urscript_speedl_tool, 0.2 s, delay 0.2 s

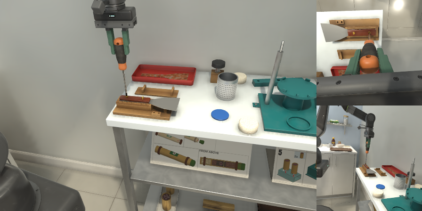R -130 274 691, 0 100 0, -98 0 18, 31. Base. Camera 492, -3 58 82, 100 5 0

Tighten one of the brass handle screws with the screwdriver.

speedl(in_tool([0.001, 0.000, -0.044, 0.00, -0.02, -0.59]), a=5)
rq_move(205)
set_base([0.000, 0.000, 0.00])
